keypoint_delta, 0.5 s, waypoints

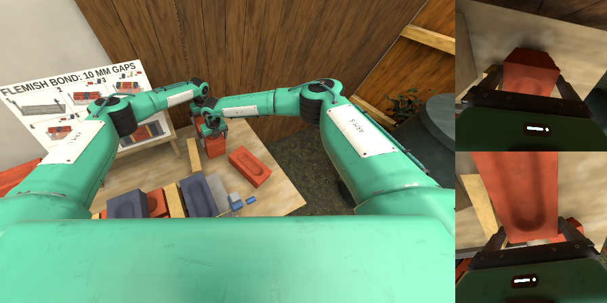R -67 617 479, -1 100 0, 91 1 42, 110. L -133 618 626, 0 100 0, 91 0 42, 110. Base. Head -1 56. Camera 736, 0 83 56, 100 0 0

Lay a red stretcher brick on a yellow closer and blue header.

R500500500516501508483500493 L500501501483499491515499506 B500500500
